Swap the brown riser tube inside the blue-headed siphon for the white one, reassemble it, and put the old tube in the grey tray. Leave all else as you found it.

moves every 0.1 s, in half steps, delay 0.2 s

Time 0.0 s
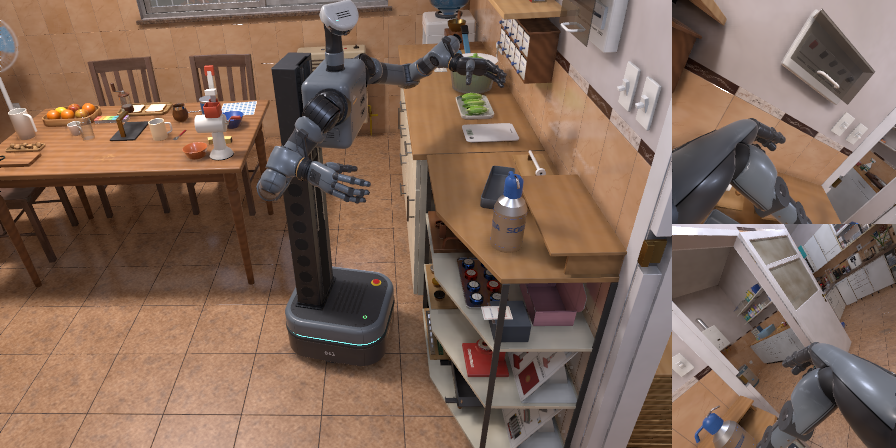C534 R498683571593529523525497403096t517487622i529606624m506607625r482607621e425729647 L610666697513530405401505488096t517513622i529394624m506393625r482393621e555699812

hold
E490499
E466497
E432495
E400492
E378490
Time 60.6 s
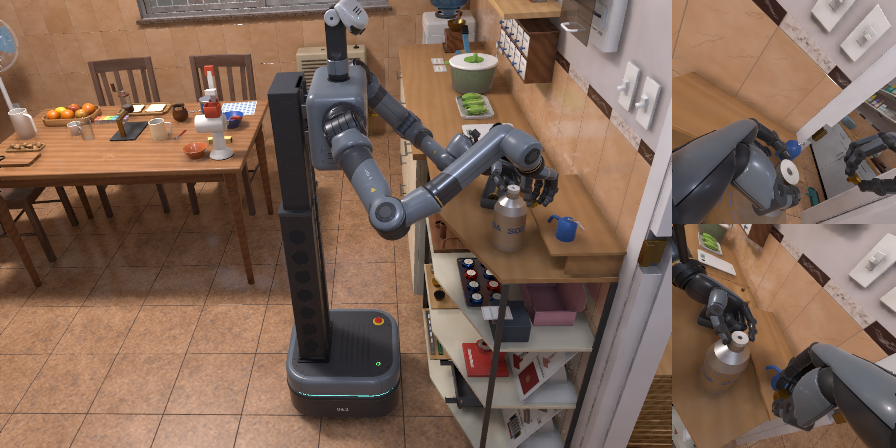C534 R613700557500600500579500561013t517534623i525562624m506563624r486559621e516690529 L611712593511529405403482483025t517482624i526426625m506455566r487458558e545711714

Lt500499500m500499504r500500503
hold
L499500502t500502500i500498500r500500501
L499498515t500508500i501492500
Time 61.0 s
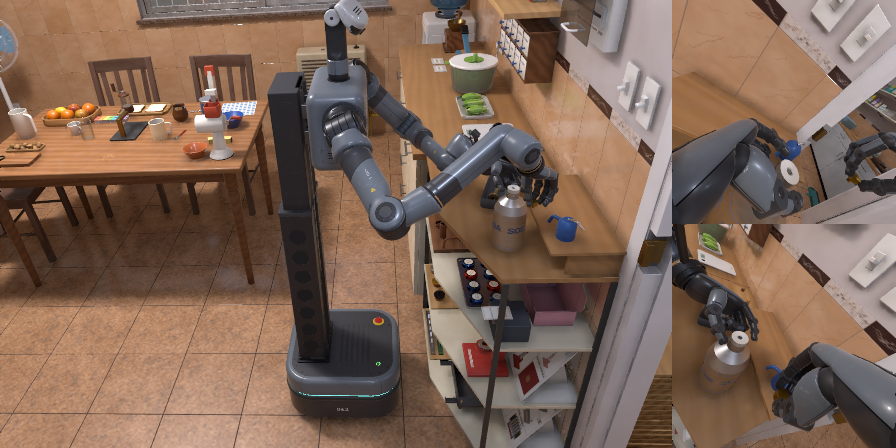C534 R613700557500600500579500561013t517534623i525562624m506563624r486559621e516690529 L611712593511529405403482483032t517487624i526421625m506456574r487460566e545711714

R500500502 L497498530t500513500i501487500
R499498515 L493500545500496500500t500515500i502485500
R497498530 L487504555504492499500e478502545
R494498553 L480516546509486496500e477508530
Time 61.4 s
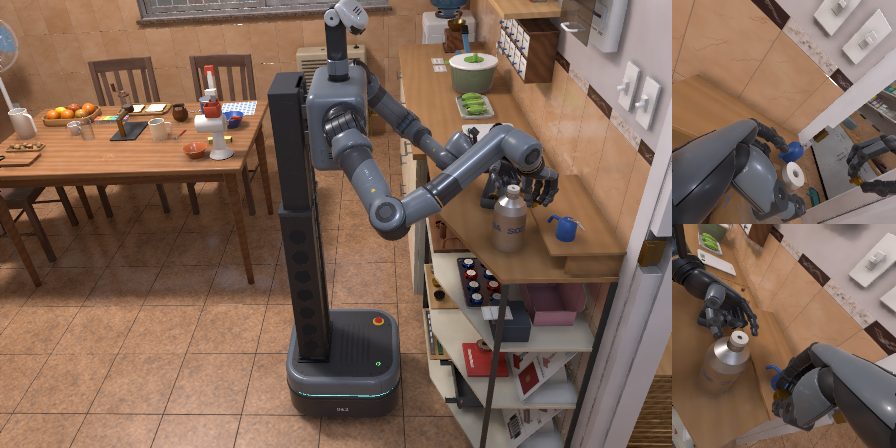C534 R613700557500600500579500561013t517534623i525562624m506563624r486559621e516690529 L611712598511530405403482483045t517496624i527411625m506456574r487460566e544711717

R491498572 L477530530515480494500e472520505
R492498584 L473540517521474493500
R492496586 L473540509521472493500
R492498584 L475542506521472493500
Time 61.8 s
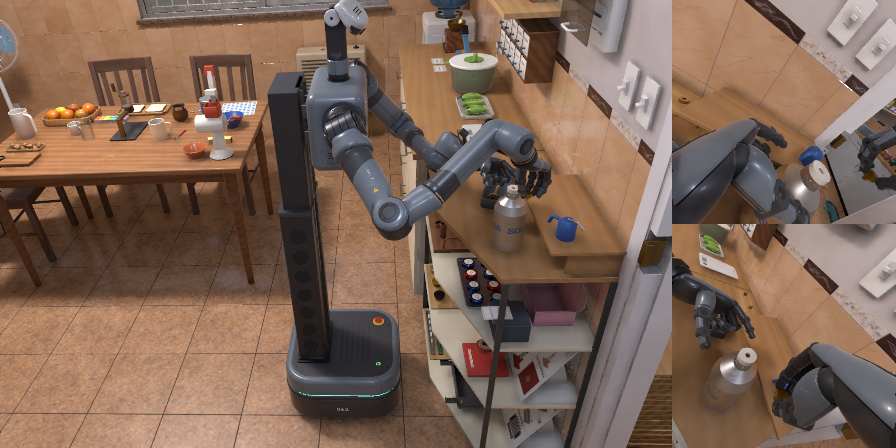C534 R612700568500600500579500561013t517534623i525562624m506563624r486559621e518692530 L608716606521535409405486472057t517504624i528404625m506456574r487460566e539714723

R492498578 L477538508519474493500
R494498559 L481528505516482496500e490512478
R497498538 L486518503510488498500e497504486
R498500517
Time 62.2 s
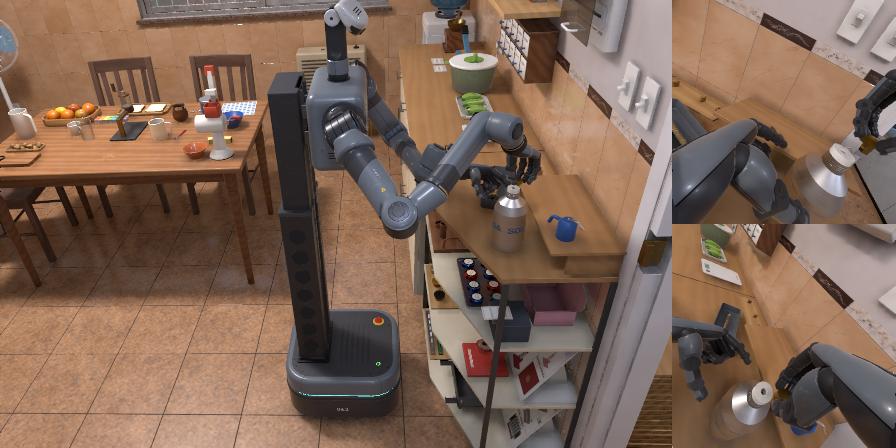C534 R610700588500600499579500561013t517534623i525562624m506563624r486559621e523693533 L602726609542548423413498451057t517504624i528404625m506456574r487460566e533720717

L498504499
hold
hold
hold
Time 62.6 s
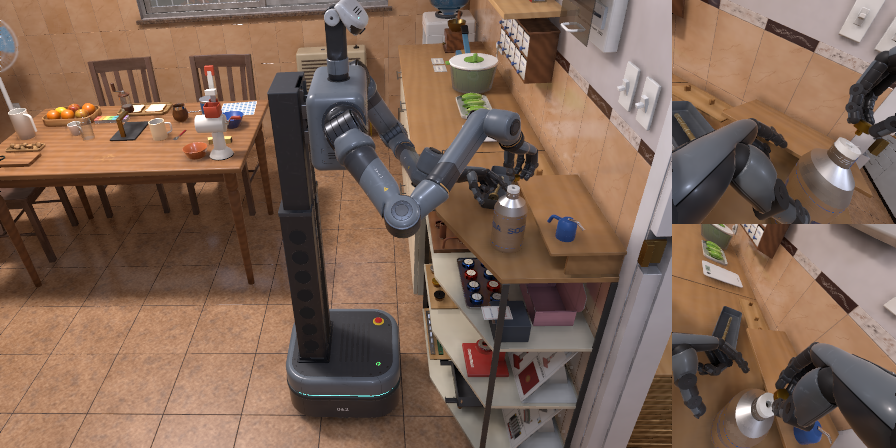C534 R610700591500600500579500561013t517534623i525562624m506563624r486559621e524694535 L601727609545550426415500448057t517504624i528404625m506456574r487460566e532720715

R498504500
R496508501
R496510501
R496512501
R498512500
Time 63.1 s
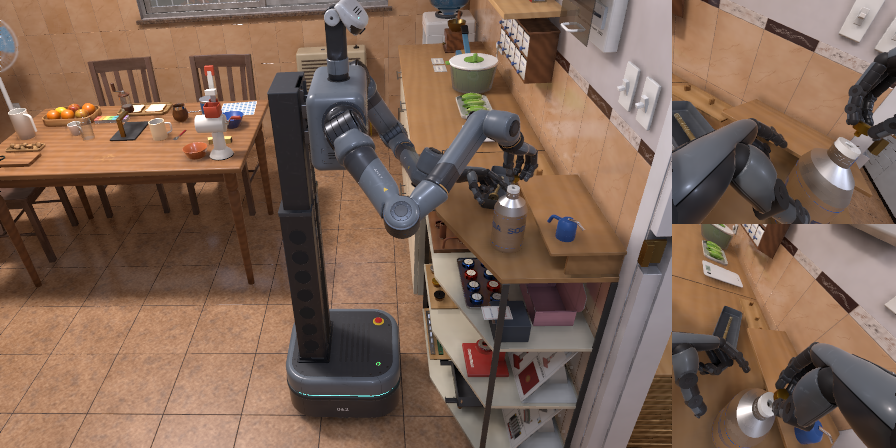C534 R610700591500600500579500561013t517534623i525562624m506563624r486559621e524694535 L601727609545550426415500448057t517504624i528404625m506456574r487460566e532720715

R500512500
R500510500
R500510500
R500510500 L500500500
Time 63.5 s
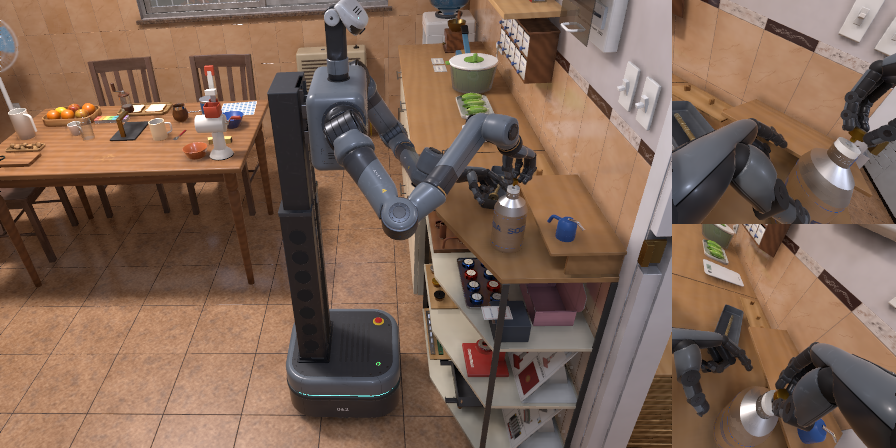C534 R609703591500600500579500561013t517534623i525562624m506563624r486559621e522695534 L601727609545550426415500448057t517504624i528404625m506456574r487460566e532720715

R500512500
R500512500
R500510500
R498506500
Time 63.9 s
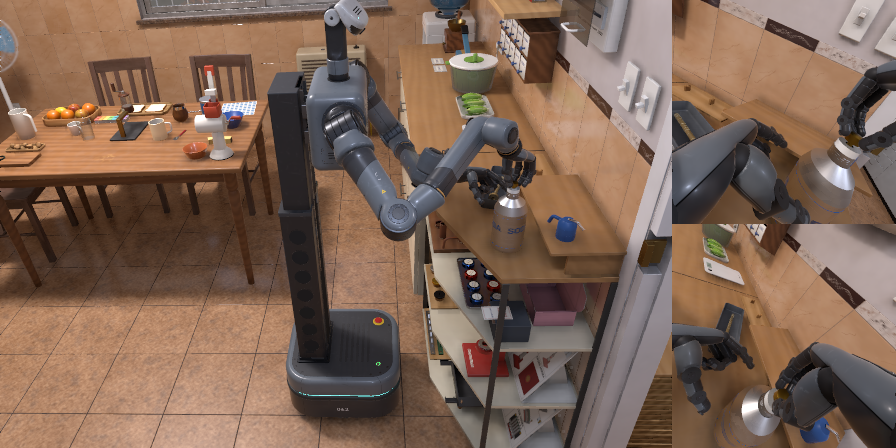C534 R609705591500600500579500561013t517534623i525562624m506563624r486559621e522696535 L601727609545550426415500448057t517504624i528404625m506456574r487460566e532720715

R500500500
R500500500
hold
hold
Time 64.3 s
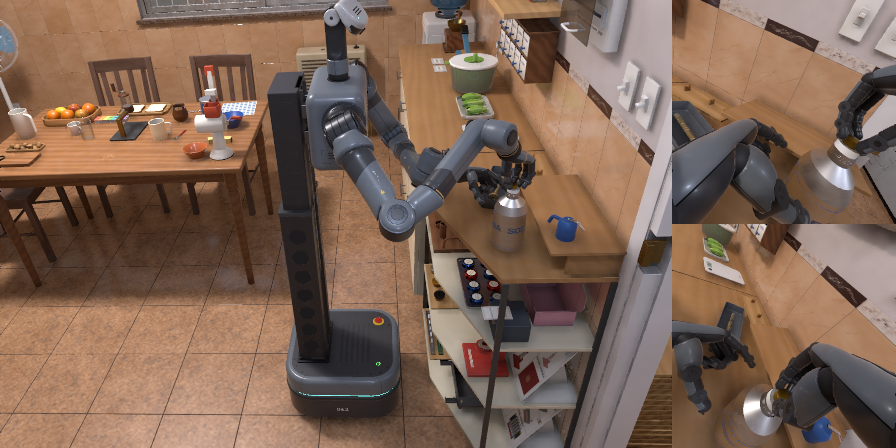C534 R609707591501600500579500561013t517533623i525562624m506563624r486559621e521696535 L601727609545550426415500448057t517504624i528404625m506456574r487460566e532720715

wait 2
Rt504521493i499486495m500493498
Rt501509497i500494498m500497499
Rt500499500i500501500m500501500
Ri500501500r500501500
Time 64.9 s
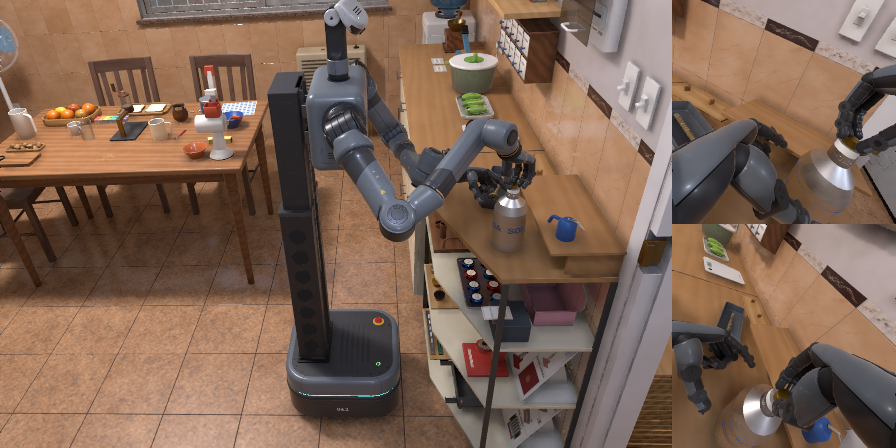C534 R609707591500600500579500561013t517533623i525562624m506563624r486559621e521696535 L601727609545550426415500448057t517504624i528404625m506456574r487460566e532720715

Rt500499500i500501500m500502500r500503500
Rt500498500i500502500m500502500r500504500
Rt500497500i500503500m500503500r500504500
Ri500503500m500503500
Rt500499500i500501500m500503500
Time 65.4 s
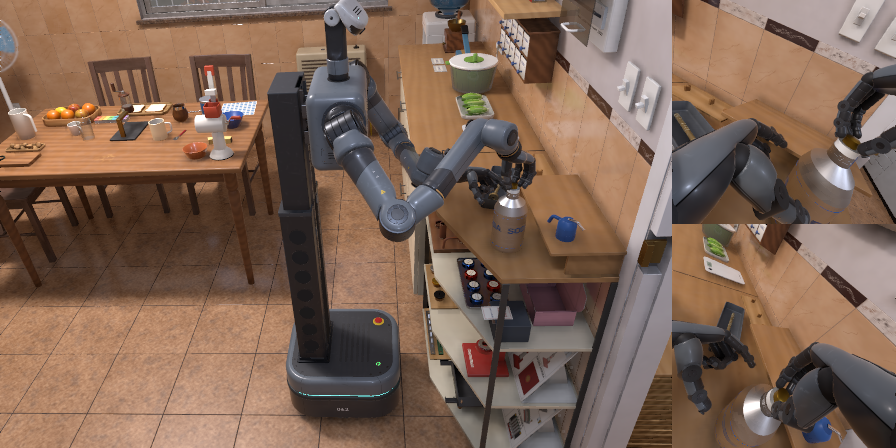C534 R609707591500600500579500561018t516531623i525564624m506566624r486561621e521696535 L601727609545550426415500448057t517504624i528404625m506456574r487460566e532720715

R500492500t500492500i501506500m500509500r499510500
R500484500t500487500i501512500m500516500r499514500
R507476496t500482500i502517500m500517500r498519500
R518474491t500485500i501514500r499515500
R540482478500498500500m500505500r499510500
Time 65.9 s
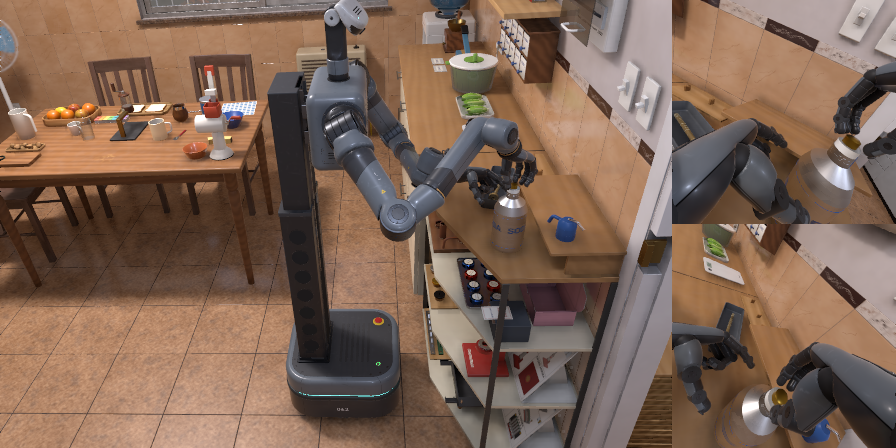C534 R609705591500600500579500561034t516523623i526571624m506575624r485571621e522696535 L601727609545550426415500448057t517504624i528404625m506456574r487460566e532720715

R559498465500496502500
R568516457500496502500
R569528452500496500500
R570536448500496498500
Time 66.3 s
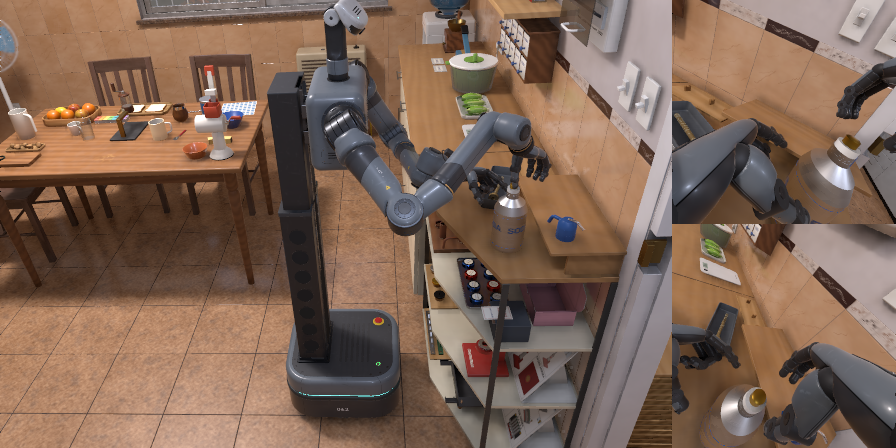C534 R617702586500600500578500562061t516509623i527585624m506586624r484586621e527692536 L601727609545550426415500448057t517504624i528404625m506456574r487460566e532720715

R569540446500496498500
R565538447
R560534452500498498500
R547526464500498498500
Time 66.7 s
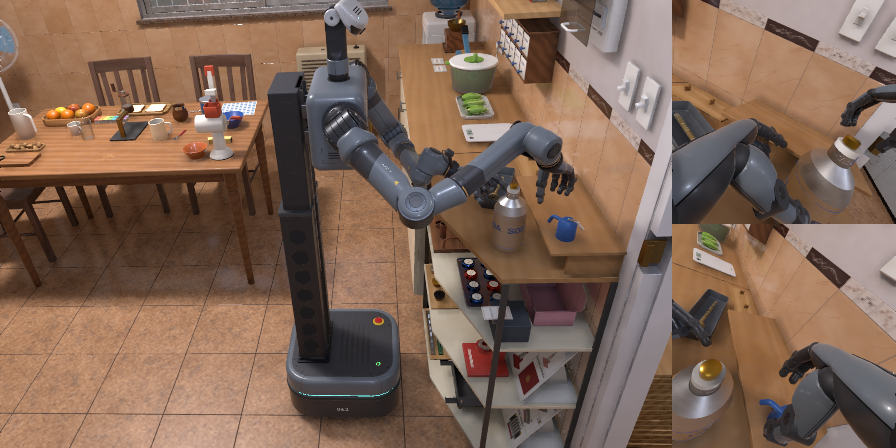C534 R633709575499600500576501565061t516508623i527585624m506586624r484586621e534690540 L601727609545550426415500448057t517504624i528404625m506456574r487460566e532720715

R530516478500498498500
R514506488
hold
R500500500
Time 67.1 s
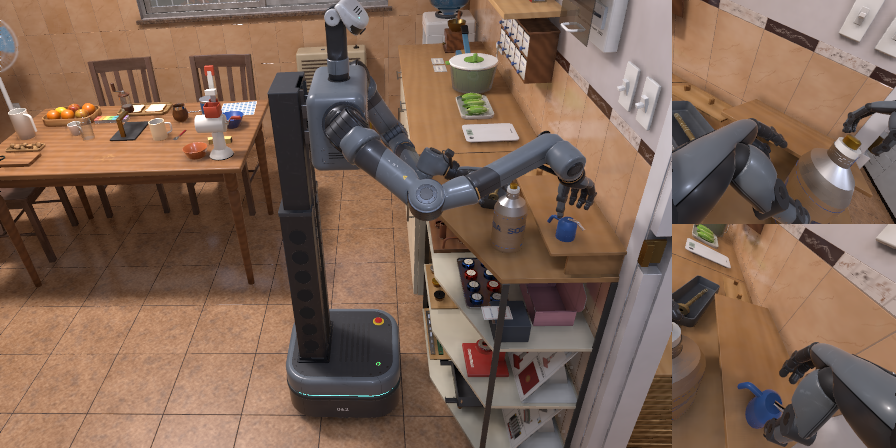C534 R643715567499600501575500566061t516508623i527585624m506586624r484586621e541687544 L601727609545550426415500448057t517504624i528404625m506456574r487460566e532720715

hold
hold
Lt500501500i500499500m500500503
Lt500503500i500496500m500499517r500501510
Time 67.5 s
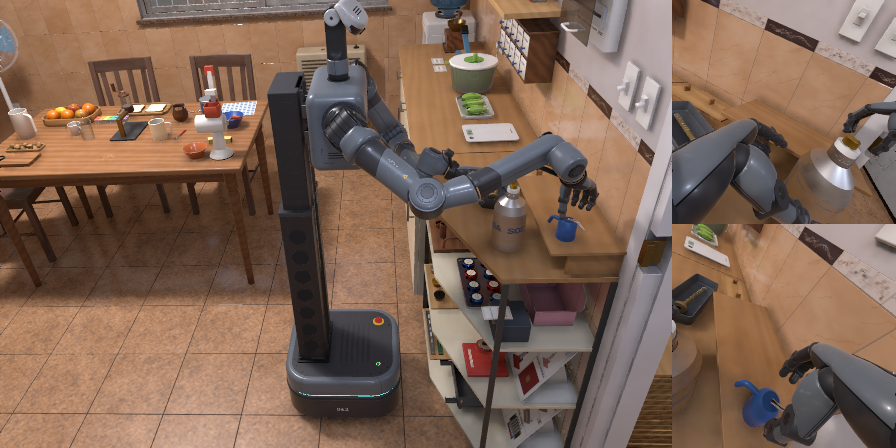C534 R643715566500600500575500566061t516508623i527585624m506586624r484586621e541687544 L601727609545550426415500448057t517504624i528404625m506456574r487460566e532720715

Lt500506499i501493499m500479539r500494532
Lt500507498i501492498m500456546r498463552
Lt500506498m500445533r495437544
Lt500504499m500455513r496446525
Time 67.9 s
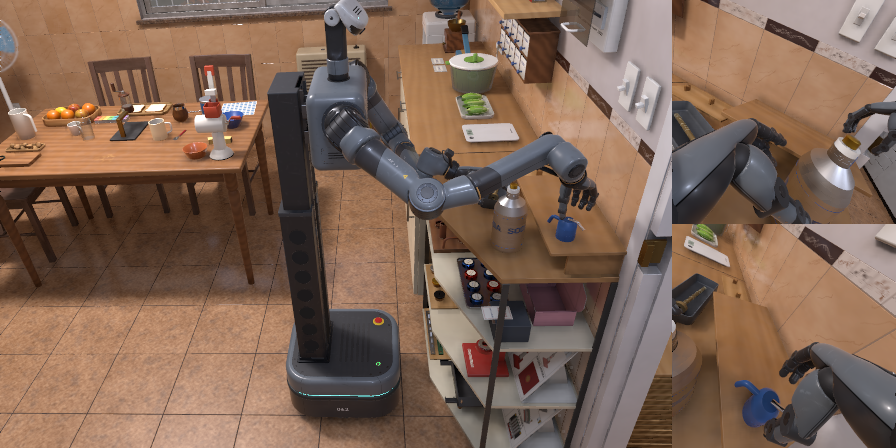C534 R643715566500600500575500566061t516508623i527585624m506586624r484586621e541687544 L601727609545550426415500448068t517508623i529398625m506449603r487460587e532720715

Lm500475501r497464503
Lm500489499r499485498
hold
R500502500 L501500498
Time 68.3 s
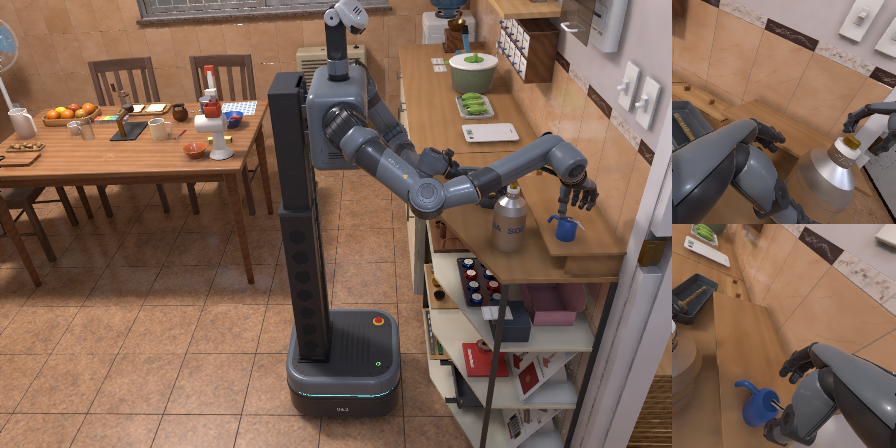C534 R643715566500600500575500566061t516508623i527585624m506586624r484586621e541687544 L601727609545550426415500448096t517513622i529394623m506396625r483399623e532720715

R500512500500496500500 L507504486
R500526502500492500500 L514508472
R502544501500490500500 L524514455
R502556500500488500500 L528518446
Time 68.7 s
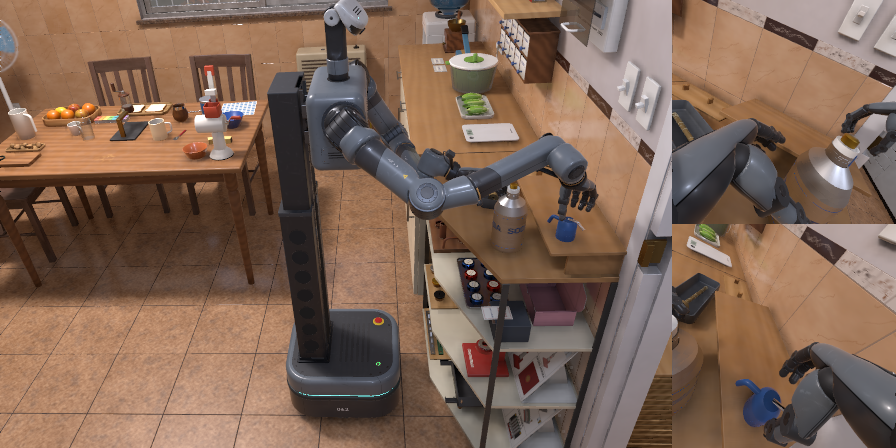C534 R643717566500600500574500568061t516508623i527585624m506586624r484586621e541687544 L602728607545550426415500448096t517513622i529394623m506393625r482393621e533720714

R500556500500488500500 L528516448e523490449
R500546502500490500500t501506500i500495500m500496500r500496500 L523514459e521488460
R500530502t501511500i499490500m500491500r501491500 L516510473
R499514502t500514500i499487500m500488500r501488500 L510506483
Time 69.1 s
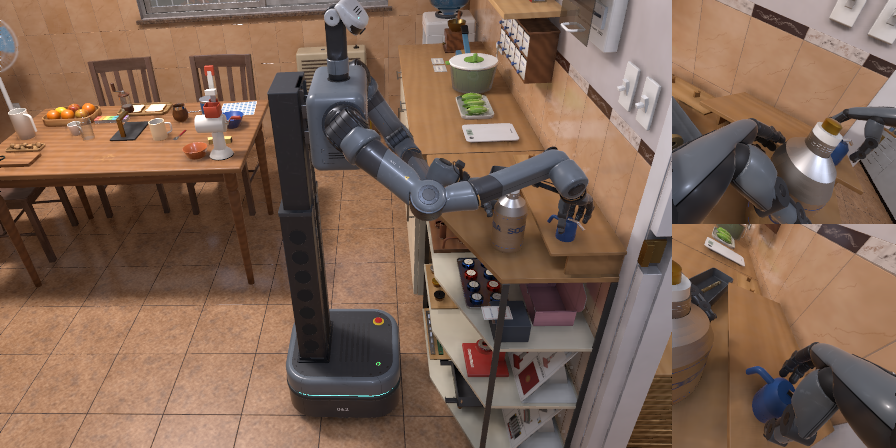C534 R644728566500600500568500574061t516508623i527585624m506586624r484586621e542690547 L608731597546550426415500448096t517513622i529394623m506393625r482393621e537720703

R498504500i499493500m500488500r501489500
Rt500501500i500499500m500501500r500496500
Rt502517498i499492499m500499499
Rt504531492i499483497m500495498 Lt500496501i499508501m500503499r500504500
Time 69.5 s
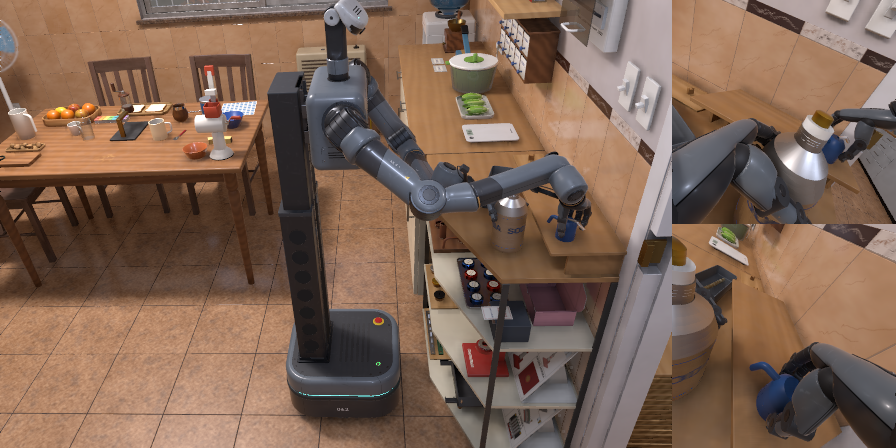C534 R644731567500600500567500574045t516515624i526577625m506577625r485574621e542690548 L610733593545550426415500448096t517513622i529394623m506393625r482393621e538718699

Rt504538488i498479495m500490497 Lt500491502i499514502m500509500r501509500
Rt504536489i498478495 Lt500489502i499511502m500512500r501511500
Rt505537488i498474494m500486497r500497500 Lt500497501i500500501m500512500r501511500
Lt500486503i499508502m500500501r500504500
Lt501470503i499518502m500503501r500503500
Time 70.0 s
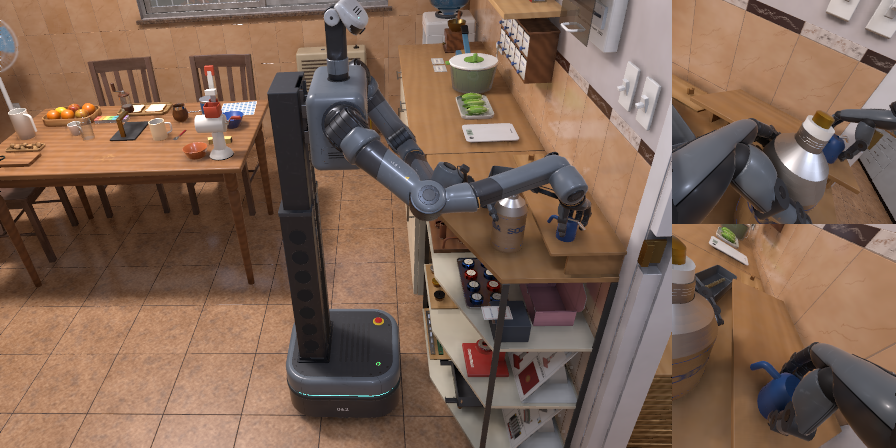C534 R644731566500600500567500574043t516519623i526578625m506579624r485574621e542690547 L610733594545550426415500448093t517509623i528400624m506399624r483399621e538718699

Lt502453501i498527502m500508501r500505500
Lt502455500i498527502m500511500
Lt502456499i498527501r500507501
L502500500502500500500
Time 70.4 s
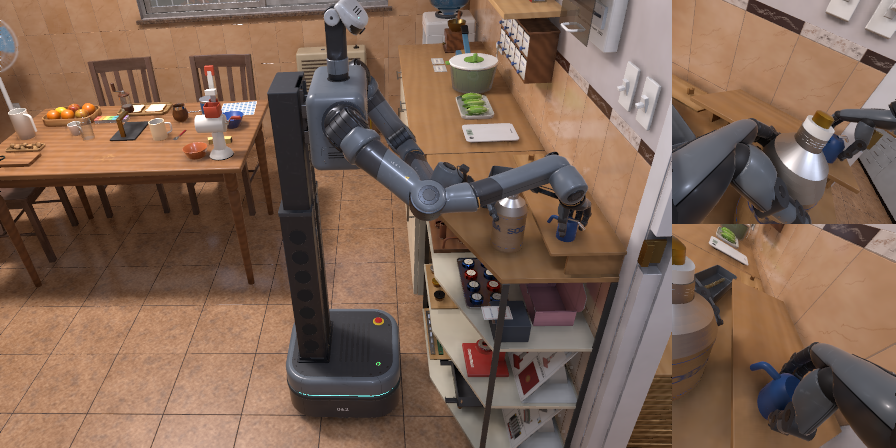C534 R644731567500600500567500574043t515519623i526578625m506579625r485571621e542690548 L610733593545550426415500448089t516506624i528400624m506401625r483404621e538718699

Rt507536488i498476494m500487497
Lt503456499
hold
Rt506535489
hold
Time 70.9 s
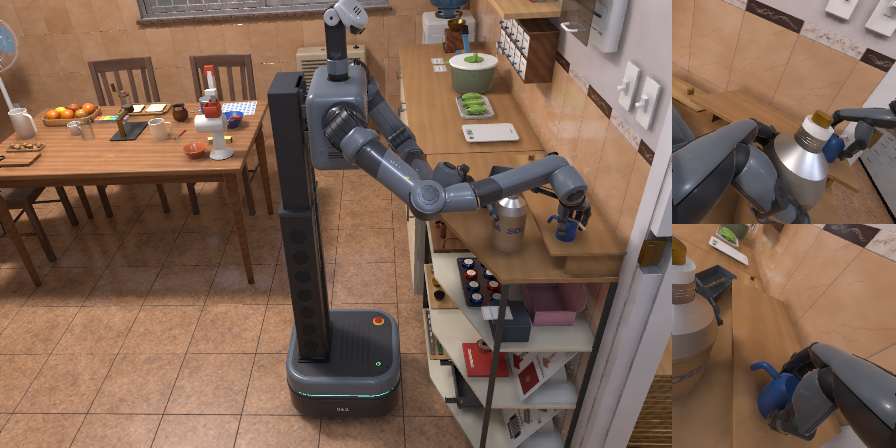C534 R644731567500600500567500574043t516519623i526578625m506579625r485571621e542690548 L610733593545550426415500448088t516506623i528400624m506401625r483404621e538718699

hold
R500488500
R497472503500502500500
R486448512500510500500
R470432522500518500500
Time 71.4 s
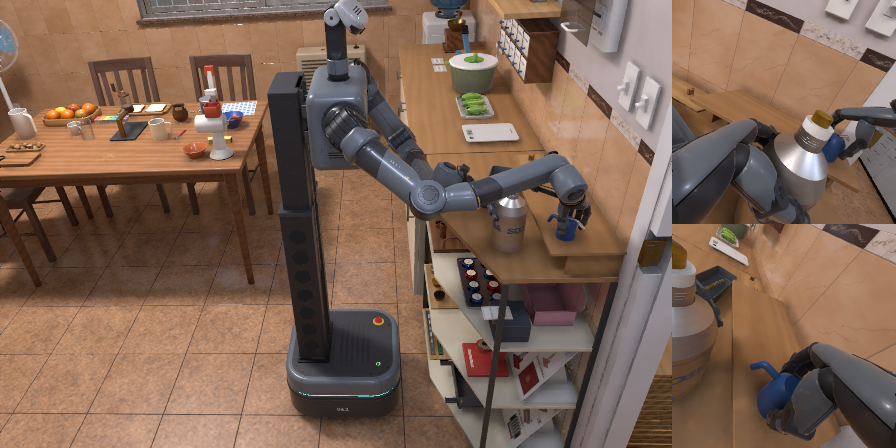C534 R644729567500600500567500574043t517519624i526578625m506578625r485571621e542690547 L610733593545550426415500448088t516506623i528400624m506401625r483404621e538718699

R453422534500528500500
R437420544500536500500t505534489m500488497
R431420548500538500500
R430424550500540502500
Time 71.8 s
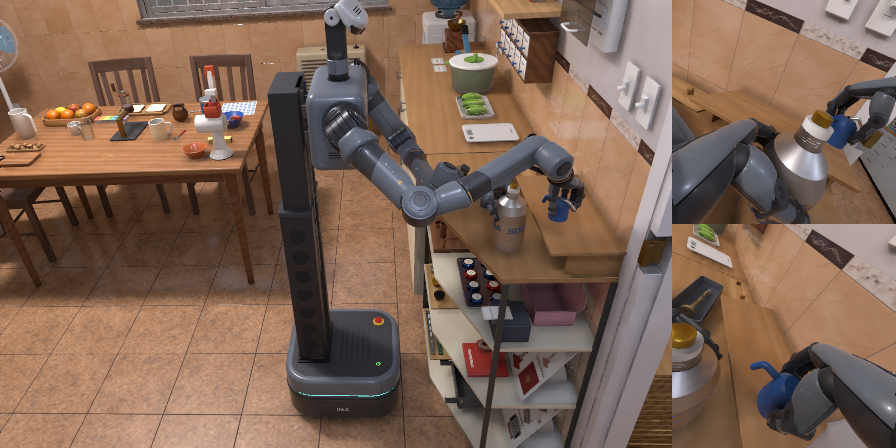C534 R636715572500600500578500562043t517519624i526578625m506578625r485571621e536691542 L610733593545550426415500448088t516506623i528400624m506401625r483404621e538718699

R428434553500538502500
R430442552500534502500
R439464546500524502500
R453484536500512502500
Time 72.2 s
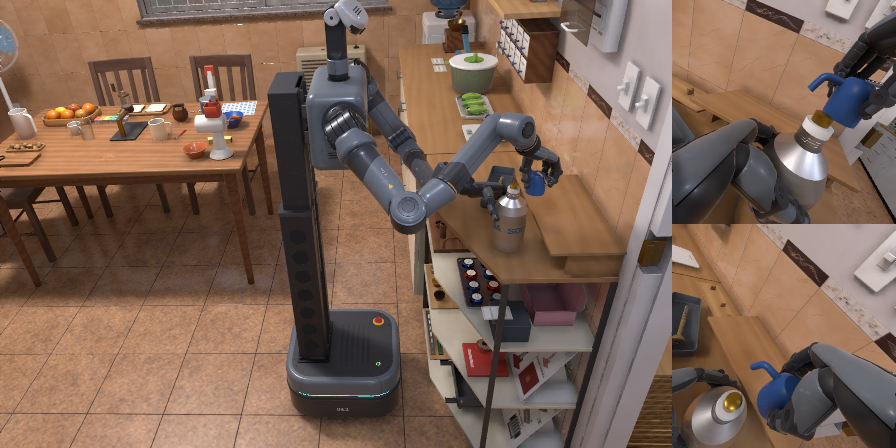C534 R620699583501600499593500537043t517519623i526578625m506578625r485571621e528692536 L610733593545550426415500448088t516506623i528400624m506401625r483404621e538718699

R471496524500504502500
R483500514
R491502506 Lt504457499i498528501
hold
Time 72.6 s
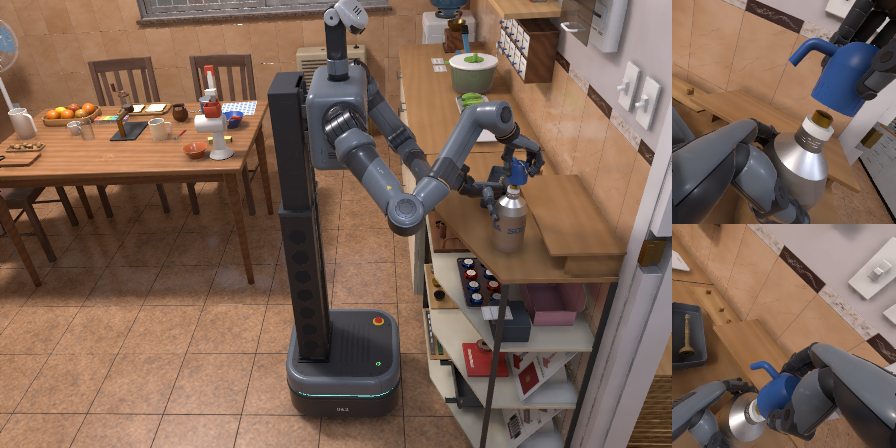C534 R611696590500600500596500529043t517519623i526578625m506578625r485571621e527693536 L610733593545550426415500448088t516506623i528400624m506401625r483404621e538718699

hold
hold
R500500500
R498506500
R496510499
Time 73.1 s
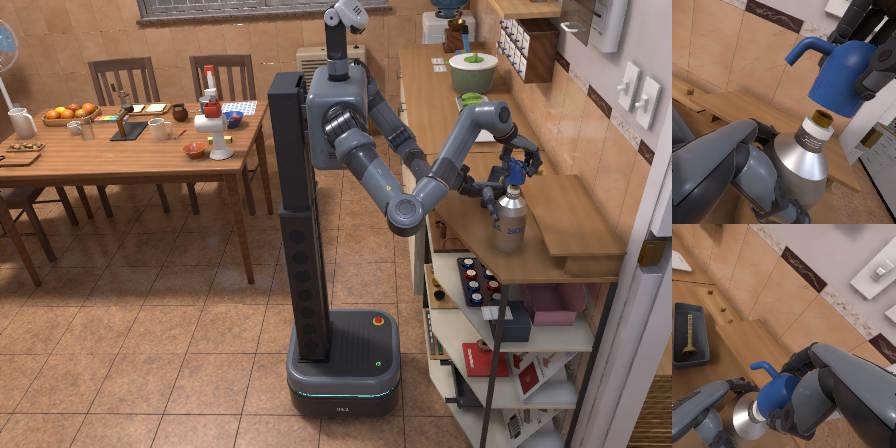C534 R611696591500600500596500529043t517519623i526578625m506578625r485571621e526694536 L610733593545550426415500448088t517506623i528400624m506401625r483404621e538718699

R496510499
R498510499
R500510500
R500510500
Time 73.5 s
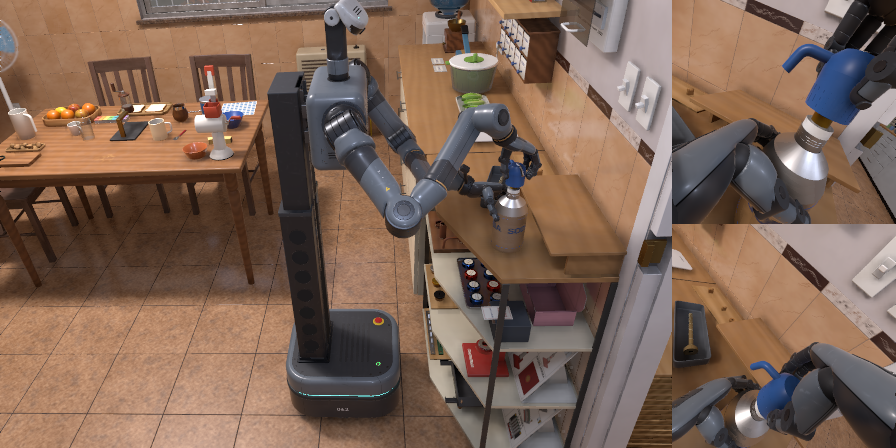C534 R610698591500600500596500529043t517519623i526578625m506578625r485571621e525694536 L610733593545550426415500448088t517506623i528400624m506401625r483404621e538718699

R500512500
R500512500
R500510500
R498510500
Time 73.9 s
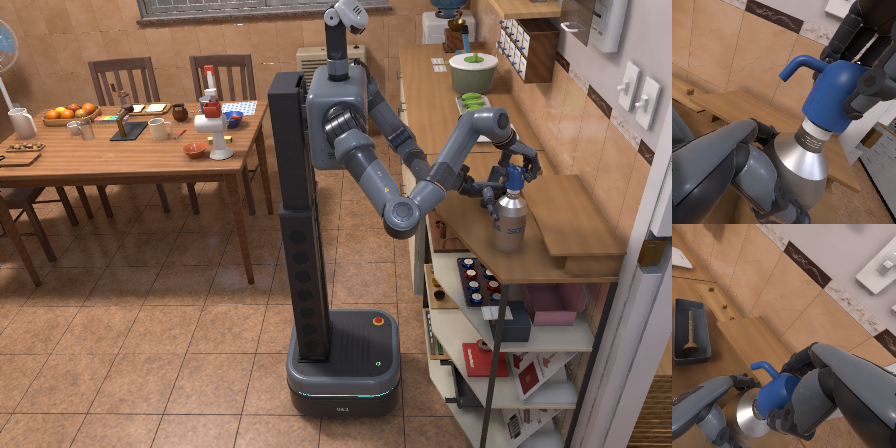C534 R610701591500600500596501529043t517519623i526578625m506578625r485571621e524695536 L610733593545550426415500448088t517506623i528400624m506401625r483404621e538718699

R498510500
R500510500
R500510500
R500512500
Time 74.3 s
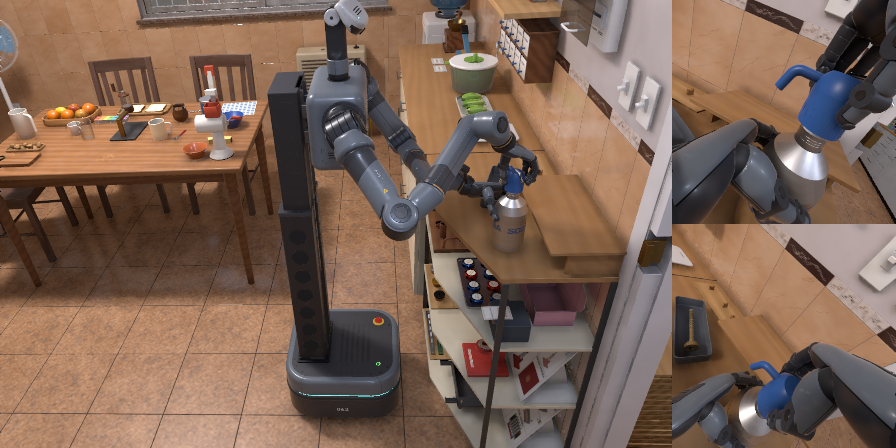C534 R610703591500600500596500529043t517519623i526578625m506578625r485571621e523696536 L610733593545550426415500448088t517506623i528400624m506401625r483404621e538718699

R500512500
R500508500
hold
R500500500
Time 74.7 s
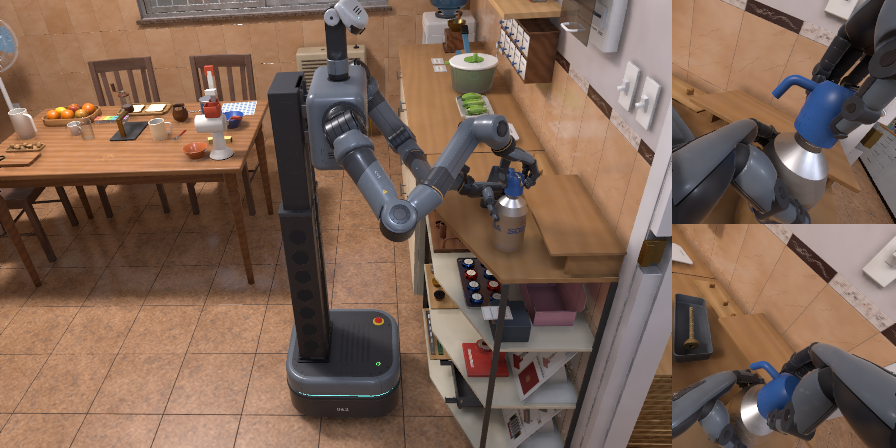C534 R610706591500600500596501529043t517518623i526578625m506578624r485571621e522697536 L610733593545550426415500448088t517506623i528400624m506401625r483404621e538718699

hold
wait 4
R500500502500518500500
R500500502500538500500
R500500502500558500500
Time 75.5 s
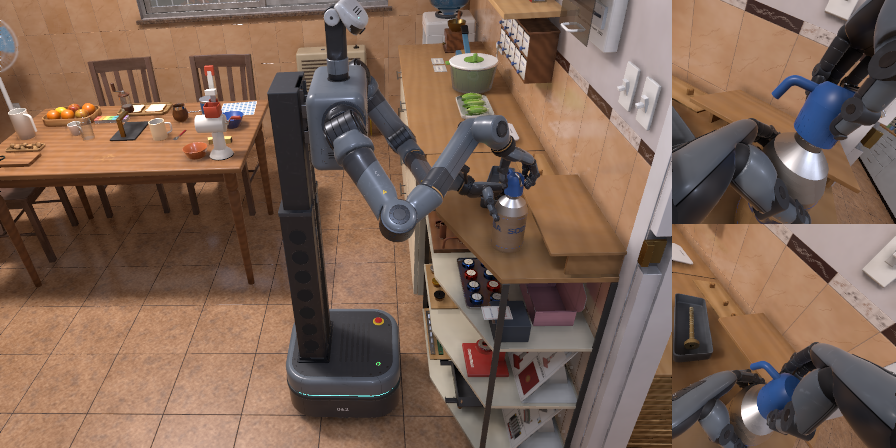C534 R610706591500600500596500528043t517518623i526578625m506578624r485571621e522697536 L610733593545550426415500448088t517506623i528400624m506401625r483404621e538718699

R500500500500570500500t505527493i498482497m500491498
R500500500500564500500t502509499i499494500m500497500
R500500500500546500500t500499500i500501500m500501500
R500500500500524500500t499499500i500501500m500501500r500502500
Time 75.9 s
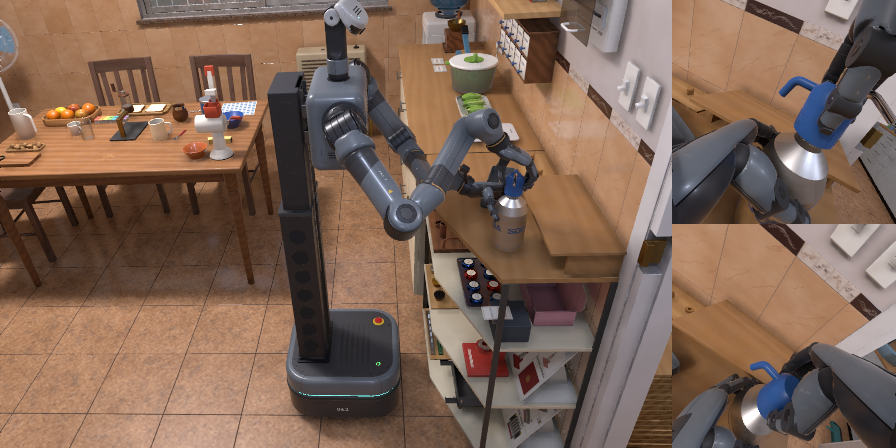C534 R610706591500600500599500484043t517518624i526578625m506578625r485571621e525699539 L610733593545550426415500448088t517506623i528400624m506401625r483404621e539718699

R500500500500508500500t500499500i500502500m500502500r500503500
Rt500499500i500502500m500502500r500504500
Rt500494500i501505500m500506500r499507500
Rt500493500m500504500r499508500
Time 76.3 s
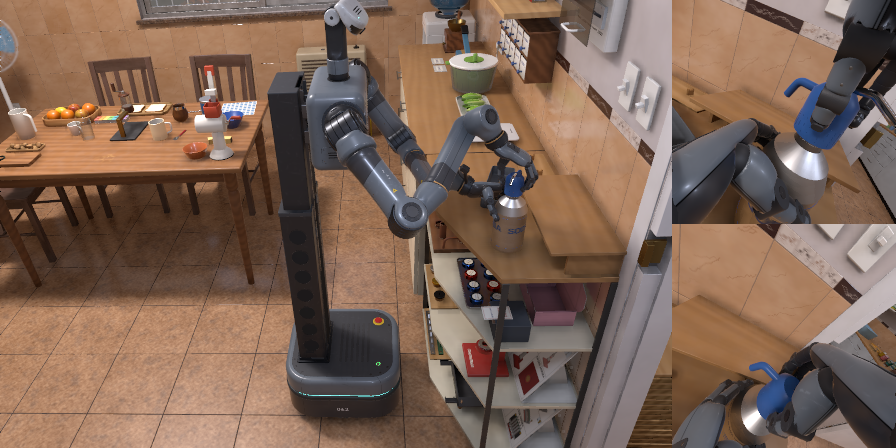C534 R610706591500600500595500469048t516516624i527580625m506580625r485573621e529700543 L610733593545550426415500448088t517506623i528400624m506401625r483404621e539718699

Rt500495500i500502500m500502500
Rt501499500i500499500m500498500 Lt503458500i498528502r500506501
Ri500498500
R498500500t500497500i500502500m500503500r500505500
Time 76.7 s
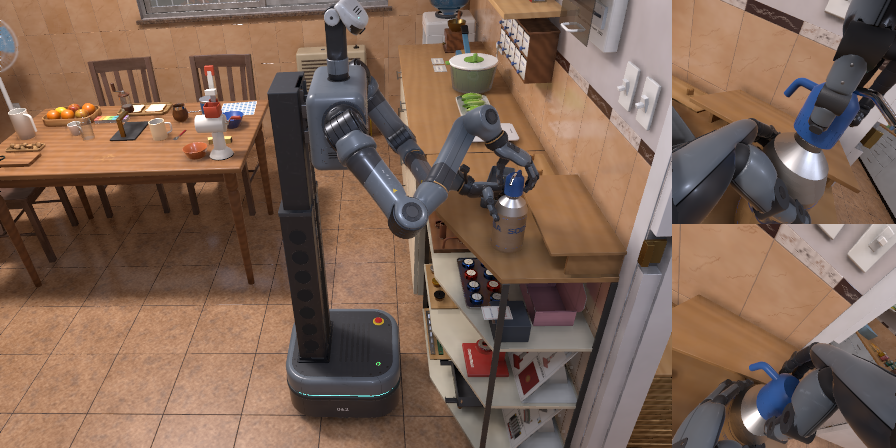C534 R610706591500600500595500469058t516510624i527584625m506584625r484582621e529700543 L610733593545550426415500448088t517506623i528400624m506401625r483404621e538718699

R497500503497500495500t500491500i501509500m500509500r499510500
R497500505496500491500t500486500i501514500m500515500r499515500
R499498511498498490500t500483499i502517500m500517500r499516500
R503496520498496490500t500484498i501514499m500516500r499513500
R516494533497494488500t500490498i501509498r499508500
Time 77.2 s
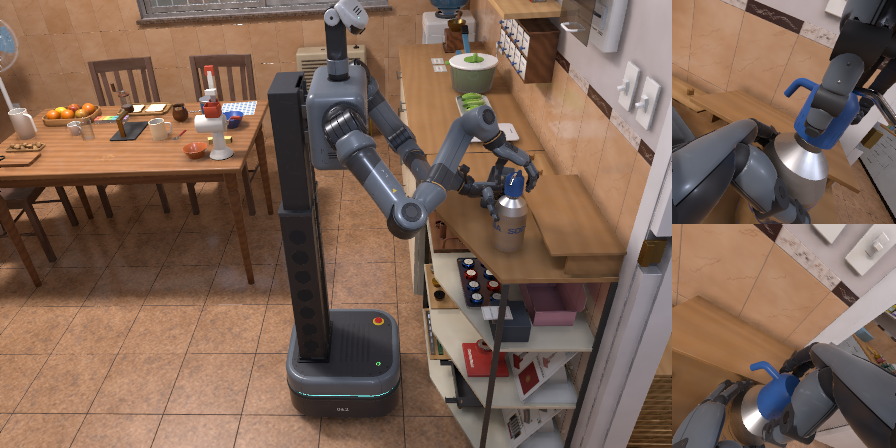C534 R610706591504600498595496469072t517503624i528591625m506591625r483591621e528700542 L610733593545550426415500448089t517506623i528400624m506401625r483404621e538718699

R534494539497492488500r499506500
R556494534497488488500
R573496519497486488500
R576496490498484490500
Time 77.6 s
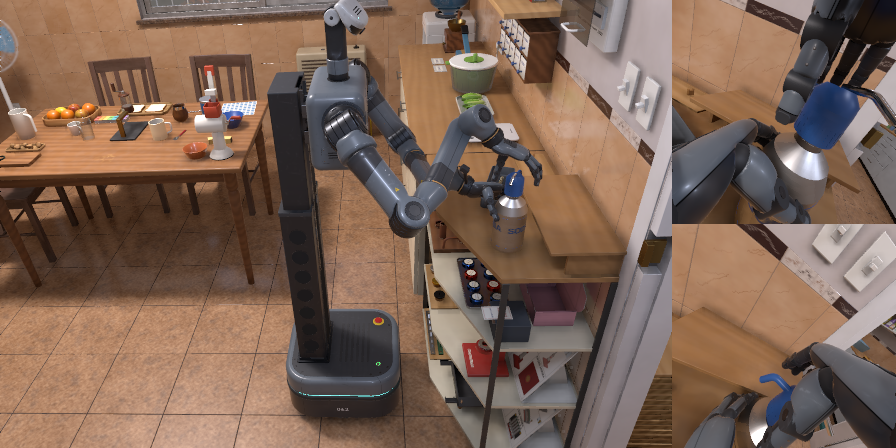C534 R614705597512599497596488473096t517487622i529603625m506606625r482605621e531700544 L610733593545550426415500448089t517506623i528400624m506401625r483404621e538718699

R571494464497484488500
R549494441499484488500e479482466
R523494426501484487500
R490496424500484492500
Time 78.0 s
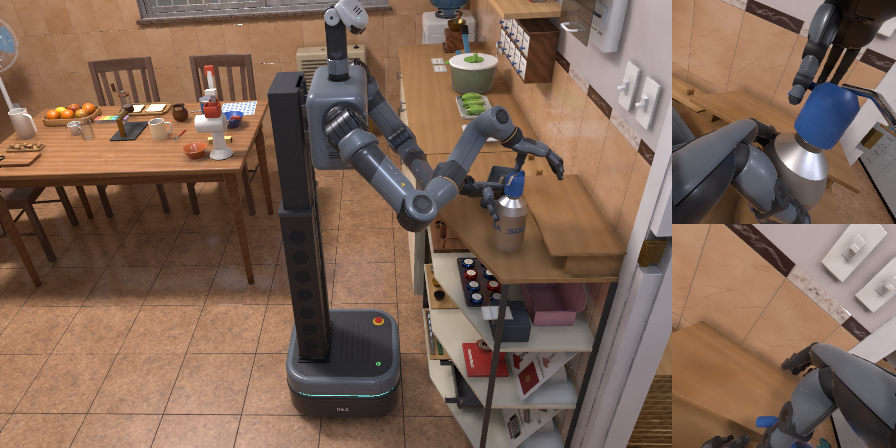C534 R630704596519598496597480485096t517486622i529602625m506607625r482607621e535697545 L610733593545550426415500448089t517506623i528400624m506401625r483404622e538718699

R462498431501484496500
R440498457500484498500t497498499 Li498528501r499505500
R428498485500484498500
R427500522500484500500t498498499
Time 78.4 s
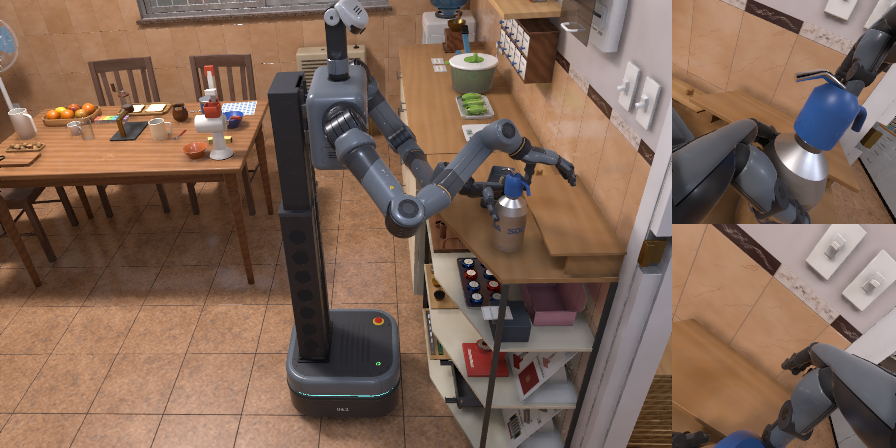C534 R630703582525597499597475496096t518489623i529602625m506607625r482607621e524695535 L610733593545550426415500448089t516506623i528401624m506401625r483404622e538718699

R436500551500484502500t499497499 Li498528501r500506501
R460500572500486502500t500497499
R486502584500486500500t501497499
R516500583500484500500t502499500
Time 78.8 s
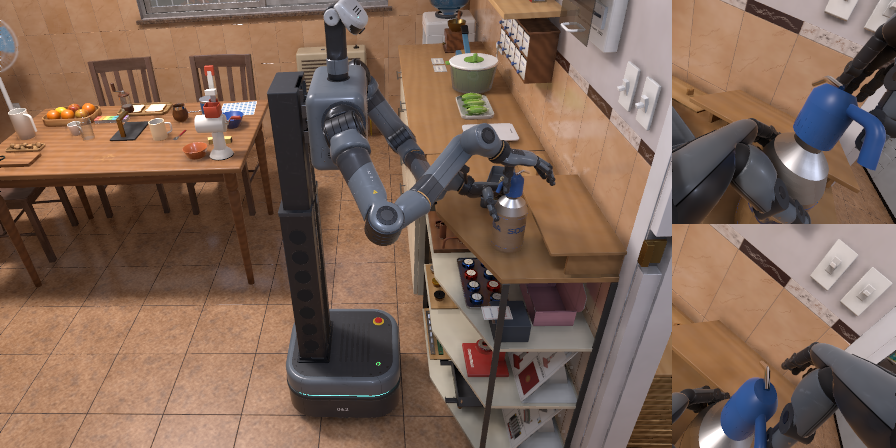C534 R615702585526596502596474508096t515488622i529602625m506607625r482607621e512695530 L610733593545550426415500448089t516506623i528401624m506401625r483404621e538718699

R543500574500484502500t503500500 Li498528502r499505500
R564500550500484500500e565490529
R574500523500484500500
R573500488502484500500t502503501 Li498528501r499506501
